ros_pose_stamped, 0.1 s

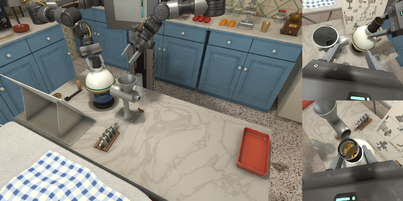R 550 -65 247, 45 48 -75, 73 -68 0, 58. L 513 95 306, 48 -53 -70, -74 -67 0, 80. Camera 1358 401 778, -74 -16 -65, -22 98 1
right_pose: {position: {x: 0.5496, y: -0.0651, z: 0.2474}, orientation: {x: -0.858, y: -0.375, z: -0.322, w: 0.140}}
right_gripper: {position: 0.0575}
left_pose: {position: {x: 0.5129, y: 0.0949, z: 0.3057}, orientation: {x: 0.843, y: -0.375, z: 0.352, w: 0.157}}
left_gripper: {position: 0.0800}

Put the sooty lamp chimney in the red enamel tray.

right_pose: {position: {x: 0.5504, y: -0.0653, z: 0.2491}, orientation: {x: -0.858, y: -0.375, z: -0.322, w: 0.140}}
right_gripper: {position: 0.0486}
left_pose: {position: {x: 0.5132, y: 0.0948, z: 0.3056}, orientation: {x: 0.843, y: -0.375, z: 0.352, w: 0.157}}
